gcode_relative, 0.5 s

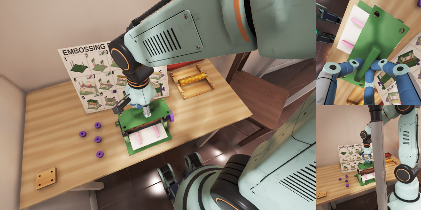R 293 139 182, 0 -1 -100, 100 -1 0, 12, tips 0 -18 146, 10 7 144, -9 8 144. Base. Head -22 60. Camera 40 186 641, 46 -19 -87, -37 -93 0

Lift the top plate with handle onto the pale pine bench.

G91 G1 X-7.1 Y-110.1 Z1.0 A0.2 B0.5 C0.0 S0.0
M100 (thumb) 0.0 0.1 0.1
M100 (middle) -0.5 0.0 0.3
